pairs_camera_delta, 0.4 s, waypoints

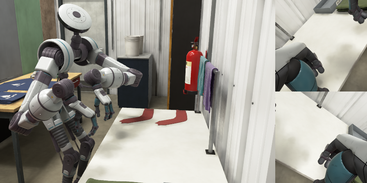R -275 207 1287, -11 96 26, 98 14 -12, 43, tips 21 26 153, 30 90 154, 6 90 154. L -217 151 1519, -10 94 32, -83 -25 50, 42, tips 21 -27 153, 30 -89 155, 6 -90 155. Base. Camera 1502, 0 -97 -26

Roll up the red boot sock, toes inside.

R: position x=-1 y=+0 z=+0 grip=-1 thumb thumb_x=+0 thumb_y=+0 thumb_z=+0 index index_x=+0 index_y=+0 index_z=+0 middle middle_x=+0 middle_y=+0 middle_z=+0 | L: position x=+0 y=+0 z=+0 grip=+1 thumb thumb_x=+0 thumb_y=+0 thumb_z=+0 index index_x=+0 index_y=-1 index_z=+0 middle middle_x=+0 middle_y=+0 middle_z=+0 | base forward=-13 left=+60 turn_left=-1.3
